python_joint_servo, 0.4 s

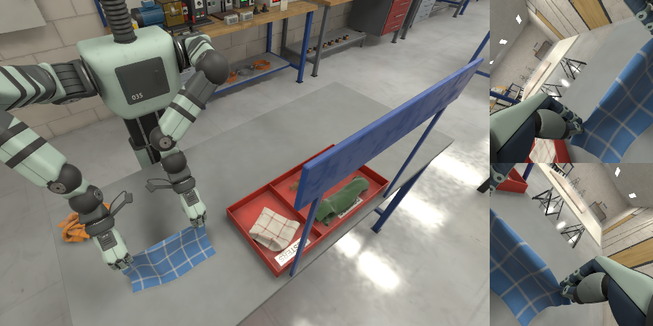R joints 125 31 14 114 14 27 -26, 514 -263 111, 3 -1 -100, 100 -1 3, 0, tips 12 34 105, 19 41 105, 4 42 106, -10 38 103. L joints 105 -11 55 87 57 22 8, 515 -64 110, 3 -1 -100, -100 2 -3, 0, tips 13 -33 106, 18 -43 106, 5 -43 106, -10 -38 102. Torso joints 836. Base. Camera 923 -155 770, -58 39 -72, 57 82 -1
right.servo_j([2.183, 0.549, 0.237, 1.994, 0.243, 0.478, -0.447])
right.gripper.move(0.000)
right.move_thumb(0.012, 0.034, 0.105)
right.move_index(0.019, 0.041, 0.105)
right.move_middle(0.004, 0.042, 0.106)
right.move_ring(-0.010, 0.038, 0.103)
left.servo_j([1.832, -0.192, 0.952, 1.518, 1.002, 0.383, 0.146])
left.gripper.move(0.000)
left.move_thumb(0.013, -0.033, 0.106)
left.move_index(0.018, -0.043, 0.106)
left.move_middle(0.005, -0.043, 0.106)
left.move_ring(-0.010, -0.038, 0.102)
torso.move(0.836)
base.move(0.000, 0.000, 0.000)

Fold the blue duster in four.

right.servo_j([2.258, 0.547, 0.237, 2.002, 0.272, 0.434, -0.432])
right.move_thumb(0.016, 0.065, 0.089)
right.move_index(0.015, 0.023, 0.096)
right.move_middle(0.004, 0.032, 0.100)
left.servo_j([1.887, -0.183, 0.976, 1.517, 1.019, 0.344, 0.131])
left.move_thumb(0.017, -0.066, 0.090)
left.move_index(0.016, -0.024, 0.097)
left.move_middle(0.004, -0.034, 0.101)
